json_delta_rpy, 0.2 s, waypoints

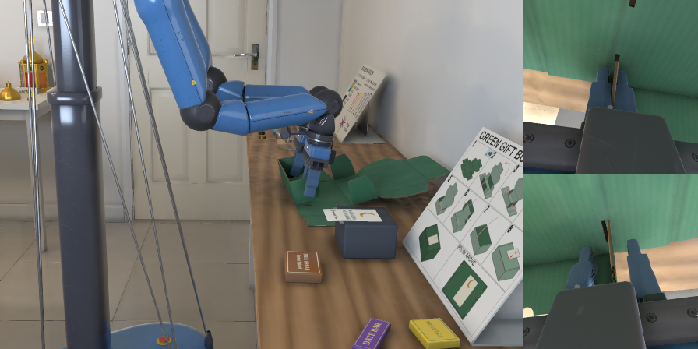R 470 -122 847, -17 1 -99, 0 -100 -1, 35. L 473 109 831, -29 0 -96, -1 -100 0, 6. Base. Camera 170 -1616 1304, 11 96 -27, 99 -11 2

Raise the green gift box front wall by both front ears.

{"right": {"position": {"x": -2.8, "y": -0.1, "z": 26.2}, "rotation": {"roll": -0.2, "pitch": -7.8, "yaw": 0.0}}, "left": {"position": {"x": -0.2, "y": -0.1, "z": 0.1}, "rotation": {"roll": 0.2, "pitch": 0.1, "yaw": 0.1}, "grip": 0.00}, "base": {"forward": -0.1, "left": -0.1, "turn_left": 0.0}}
